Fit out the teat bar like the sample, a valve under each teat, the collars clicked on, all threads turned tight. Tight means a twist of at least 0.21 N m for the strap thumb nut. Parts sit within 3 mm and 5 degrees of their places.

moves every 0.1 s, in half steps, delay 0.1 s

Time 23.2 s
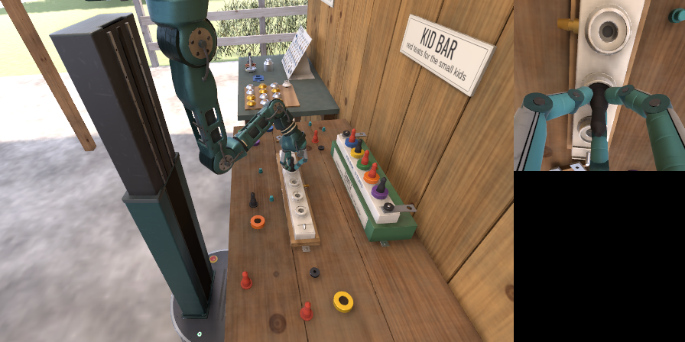C539 R526664458500600500406500534016t500483652i513508652m486508652e463622420

R500500500500498500500t500502499i498498499m502498499
Rt500499500i501500500m499500500
Rt500499500m499501500
R500500500500502500500t500498500i501501500m499501500
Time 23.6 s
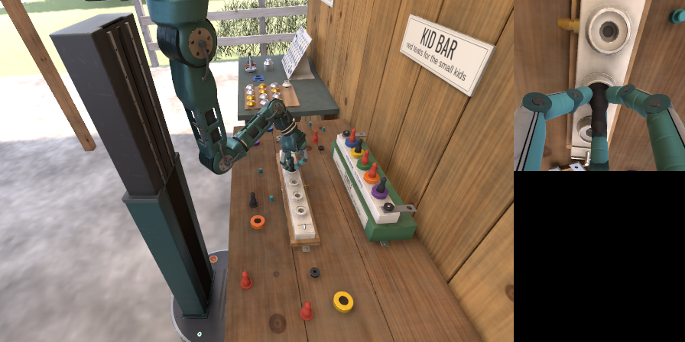C539 R526664458500600500406500533019t500481652i515509652m485509652e463622419

R500500500500500500500t500498500i502501500m498501500
Rt500494500i506503500m495503500
Rt500489500i511506500m490506500
R500498500500502500500t500484500i515509500m486508500
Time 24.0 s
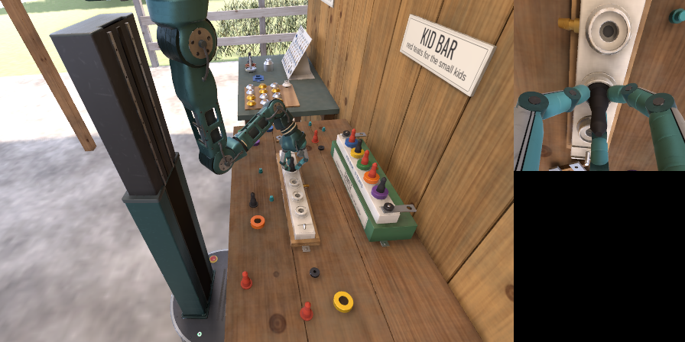C539 R526664458500600500405500533030t500475652i520511652m480511652e463622419

R500484500t500482500i517510500m484510500
R500464500t500487500i513508500m487508500
R500438500t500492500
R501422497
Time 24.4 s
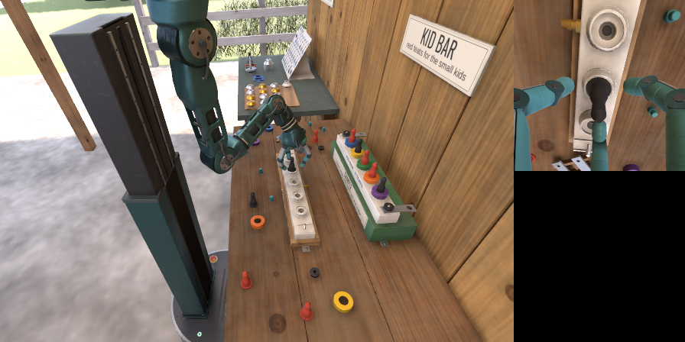C539 R526657458500600500406500534067t500458652i536521652m464521652e464622421

R505432482500504500500
R506456463498506501500
R511478437500508500500
R515494412500512500500
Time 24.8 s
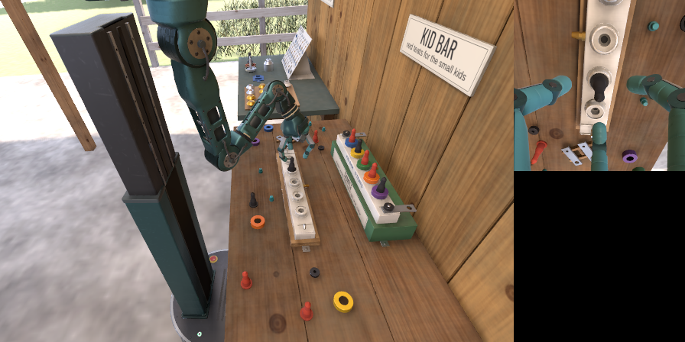C539 R527646450500600500407500537069t500457652i537521652m463521652e466621421

R518500397500516500500
R519500395498516501500
R518500393498516501500
R519500395500514500500
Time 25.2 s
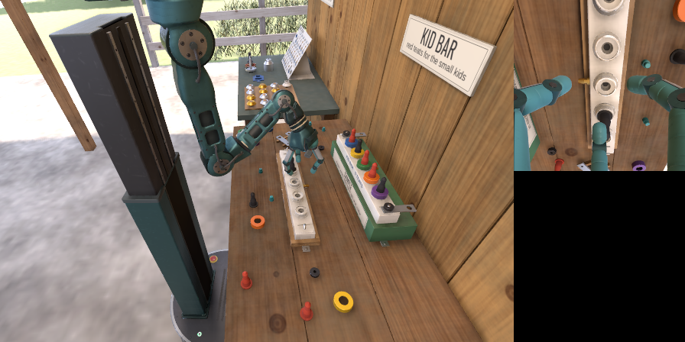C539 R532646427500600501412499548069t500456652i537521652m463521652e463622417

R519500395499514498500
R518500393497516499500
R518500393497516499500
R518500393497516499500
